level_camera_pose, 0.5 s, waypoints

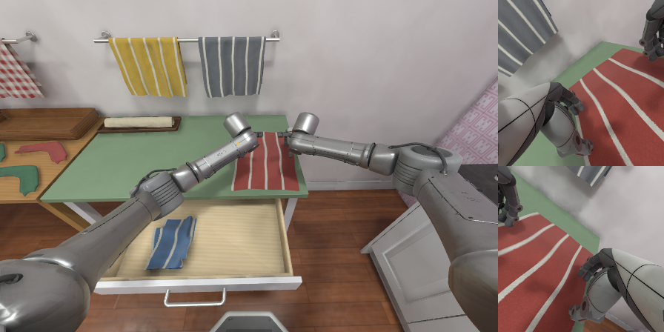R 185 581 669, 0 100 0, 0 0 100, 58, tips 13 14 134, 25 88 135, 6 88 136, -12 88 132. L -27 582 670, 0 100 0, 0 0 -100, 58, tips 13 -13 134, 25 -88 135, 7 -88 136, -12 -89 131. Base. Head 0 46. Camera 1427, 0 72 69, 100 0 0
R546645417500600500500500600058t500500500i500500500m500500500r500500500 L493645417500600500500500400058t500500500i500500500m500500500r500500500 B500500500 E500500

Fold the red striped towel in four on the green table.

R546653420500600501500499600058r500499500 L494653420500600500500500400059
